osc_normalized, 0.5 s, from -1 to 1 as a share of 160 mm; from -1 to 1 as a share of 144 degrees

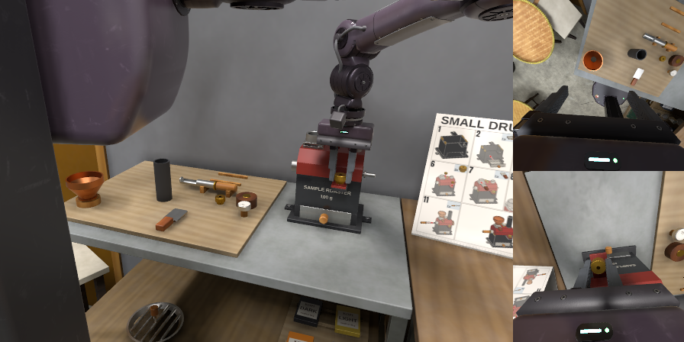R 405 -398 148, 0 0 -100, 30 96 0, 25. L 462 210 353, 0 0 -100, 0 -100 0, 110. Base. Camera -337 -254 439, 93 5 -36, 7 -100 2

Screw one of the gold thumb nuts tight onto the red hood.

[-0.004, 0.000, 0.001, 0.000, 0.001, -0.074, 0.28, -0.003, 0.004, 0.001, 0.000, 0.000, 0.000, -1.00, 0.000, 0.000, 0.000]
